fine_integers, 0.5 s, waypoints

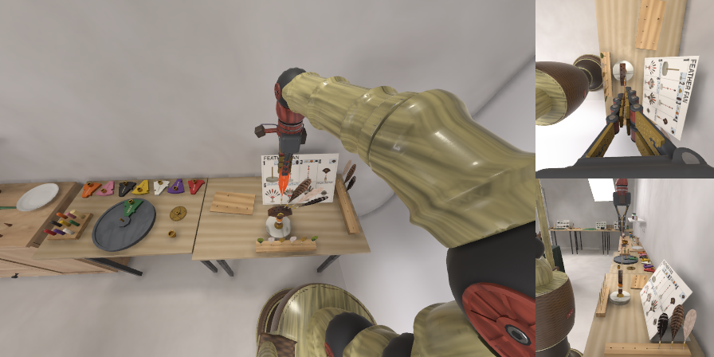R 455 219 472, 1 0 -100, 97 24 1, 0. Base. Camera 48 207 938, 61 11 -79, 17 -98 0
45451,21889,47190,19376,24641,24,21,0,0,0

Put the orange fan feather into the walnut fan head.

45291,21943,46439,19585,24606,-30,0,0,4,1
